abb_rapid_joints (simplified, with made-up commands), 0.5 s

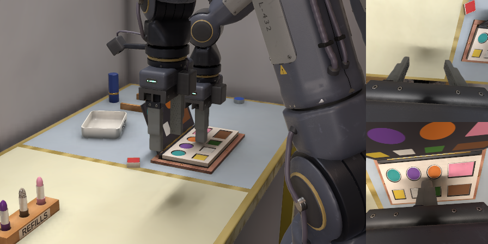R joints -19 33 -13 105 -17 47 13, 450 -160 833, 0 1 -100, 13 -99 -1, 0. L joints -36 26 -8 104 -16 60 46, 398 57 917, 0 0 -100, 14 -99 0, 70. Torso joints 420. Camera -68 796 1259, 48 -81 -34, -86 -51 2
T_ROB_R: MoveAbsJ [-19.5,32.9,-13.2,104.7,-17.1,47.1,12.6], v10, fine, tool0;
T_ROB_R: g_MoveTo 0.0;
T_ROB_L: MoveAbsJ [-36.0,26.3,-8.2,104.4,-16.3,60.2,45.7], v10, fine, tool0;
T_ROB_L: g_MoveTo 70.2;
Set_torso [420.3];

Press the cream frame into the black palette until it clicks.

T_ROB_R: MoveAbsJ [-18.6,35.3,-13.3,105.2,-17.3,44.1,12.7], v30, fine, tool0;
T_ROB_R: g_MoveTo 0.5;
T_ROB_L: MoveAbsJ [-35.9,26.5,-8.2,104.2,-16.2,60.3,45.5], v10, fine, tool0;
